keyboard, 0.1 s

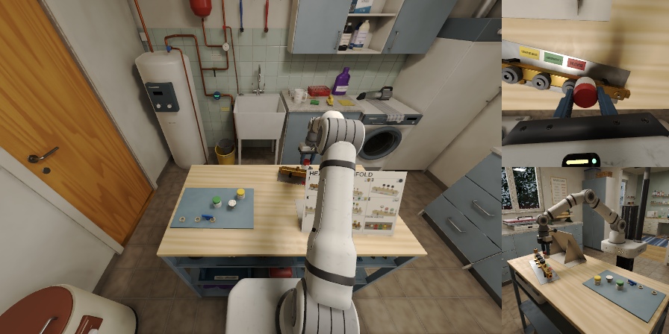R 306 601 705, -1 100 0, -100 -1 -9, 41. Base. Head 0 42. Camera 753, 0 67 74, 100 0 0

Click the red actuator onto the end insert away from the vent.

> d8 f3 w2 x10
